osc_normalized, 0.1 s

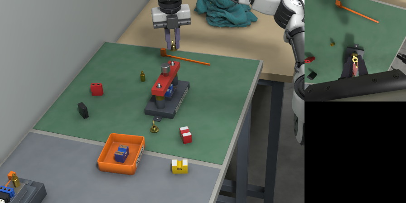R 714 -242 146, -1 0 -100, -88 -48 1, 15. Base. Camera 167 994 932, 37 -71 -59, -91 -40 -8

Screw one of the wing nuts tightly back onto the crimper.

[-0.003, 0.014, 0.004, -0.007, -0.002, 0.001, 1.00, 0.000, 0.000, 0.000]
